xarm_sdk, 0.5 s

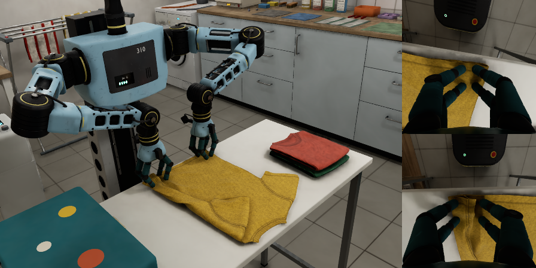R 336 -100 18, 0 2 -100, 0 100 2, 35, tips 18 -26 131, 19 26 131, -19 26 131, -19 -25 131. L 335 109 17, 0 0 -100, -17 99 0, 9, tips 19 12 131, 19 -13 131, -19 -12 131, -19 13 131. Base. Camera 1207 -603 688, -69 55 -47, 65 76 -6
right.set_servo_cartesian([336.4, -99.6, 18.0, 178.8, 0.2, 179.8])
right.set_gripper_position(269)
right.move_thumb(18.5, -25.6, 130.8)
right.move_index(18.6, 25.9, 131.1)
right.move_middle(-18.6, 25.7, 131.2)
right.move_ring(-18.6, -25.5, 131.4)
left.set_servo_cartesian([334.7, 109.0, 16.7, -179.9, 0.2, -170.2])
left.set_gripper_position(70)
left.move_thumb(18.7, 12.4, 130.7)
left.move_index(18.6, -13.0, 131.2)
left.move_middle(-18.6, -12.5, 130.6)
left.move_ring(-18.6, 12.7, 131.4)
base.move(0.0, 0.0, 0.0)

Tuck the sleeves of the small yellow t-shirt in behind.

right.set_servo_cartesian([336.5, -105.6, 17.5, 178.7, 0.2, 179.8])
right.set_gripper_position(168)
right.move_thumb(18.4, -17.5, 131.3)
right.move_index(18.6, 18.5, 131.1)
right.move_middle(-18.6, 18.3, 131.2)
right.move_ring(-18.6, -17.3, 131.4)
left.set_servo_cartesian([334.7, 108.9, 15.5, -179.9, 0.1, -170.2])
left.set_gripper_position(83)
left.move_thumb(17.7, 13.4, 131.7)
left.move_index(18.6, -13.6, 131.7)
left.move_middle(-18.6, -12.5, 130.5)
left.move_ring(-18.6, 12.6, 131.4)
